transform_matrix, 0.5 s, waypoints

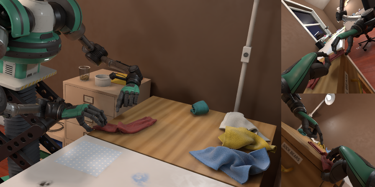R 370 -86 182, 73 9 -68, 67 9 74, 47, tips 15 15 125, 21 76 125, 4 78 125, -13 76 122, -28 79 109. L 428 34 201, 5 -50 -87, -10 86 -50, 0, tips 33 -78 95, 28 -110 121, 5 -41 64, -10 -37 59, -22 -38 54. Base. Camera 748 -1023 670, -22 92 -33, 97 25 7
right matrix: -0.128 0.671 0.731 0.370 0.992 0.088 0.093 -0.086 -0.002 0.736 -0.676 0.182; gripper: 0.047; thumb: 0.015 0.015 0.125; index: 0.021 0.076 0.125; middle: 0.004 0.078 0.125; ring: -0.013 0.076 0.122; little: -0.028 0.079 0.109
left matrix: -0.994 -0.099 0.054 0.428 -0.113 0.861 -0.496 0.034 0.003 -0.499 -0.867 0.201; gripper: 0.000; thumb: 0.033 -0.078 0.095; index: 0.028 -0.110 0.121; middle: 0.005 -0.041 0.064; ring: -0.010 -0.037 0.059; little: -0.022 -0.038 0.054
base: 0.000 0.000 0.000

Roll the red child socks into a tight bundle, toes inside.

right matrix: -0.129 0.637 0.760 0.368 0.992 0.083 0.099 -0.086 0.000 0.766 -0.643 0.185; gripper: 0.029; thumb: 0.015 0.024 0.125; index: 0.021 0.067 0.125; middle: 0.004 0.068 0.125; ring: -0.013 0.068 0.122; little: -0.028 0.069 0.109
left matrix: -0.994 -0.100 0.052 0.429 -0.113 0.867 -0.486 0.034 0.003 -0.488 -0.873 0.201; thumb: 0.033 -0.079 0.095; ring: -0.009 -0.038 0.059; little: -0.022 -0.038 0.055
base: 0.001 0.000 0.000
